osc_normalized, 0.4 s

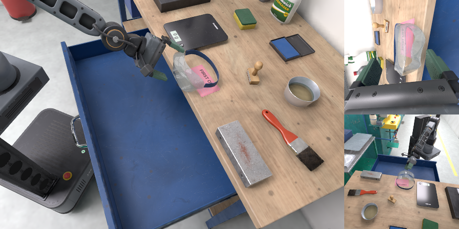R 266 -597 246, 33 -79 -52, -57 27 -77, 94. Camera -217 -770 793, 49 15 -86, 38 -93 5

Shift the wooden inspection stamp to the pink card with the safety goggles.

[-0.082, 0.038, -0.099, -0.159, -0.398, 0.153, -1.00]
